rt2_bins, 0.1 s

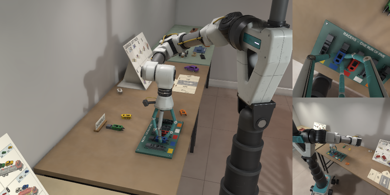R 323 -161 26, 2 5 -100, -45 -89 -6, 25, tips 0 -25 200, 13 10 199, -12 10 199. Base. Camera 641 972 746, -19 -89 -41, -98 19 3

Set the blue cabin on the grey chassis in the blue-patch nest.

0 128 128 128 128 128 128 241 128 117 130 132 134 129 125 134 129 128 128 128
